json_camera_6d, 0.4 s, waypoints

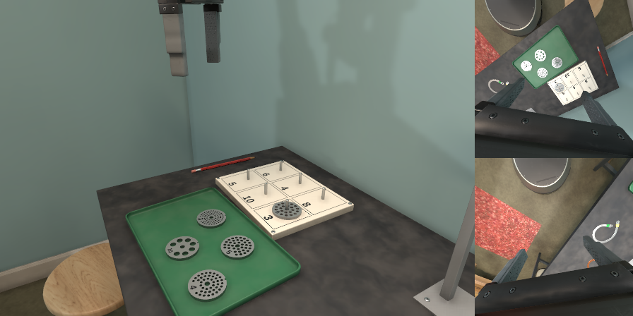R -92 140 28, 3 91 42, 30 -40 86, 110. L -56 -141 464, 3 91 42, 30 -40 86, 110. Camera 356, -3 -91 -42
{"right": {"position": [-0.092, 0.140, 0.028], "rotation": [-0.954, -0.101, 0.282, 0.298, -0.405, 0.865], "gripper": 0.110}, "left": {"position": [-0.056, -0.141, 0.464], "rotation": [-0.954, -0.101, 0.281, 0.298, -0.404, 0.865], "gripper": 0.110}}

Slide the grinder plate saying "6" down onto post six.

{"right": {"position": [-0.092, 0.140, 0.028], "rotation": [-0.954, -0.101, 0.282, 0.298, -0.405, 0.865], "gripper": 0.110}, "left": {"position": [-0.050, -0.136, 0.468], "rotation": [-0.953, -0.073, 0.294, 0.297, -0.407, 0.863], "gripper": 0.097}}
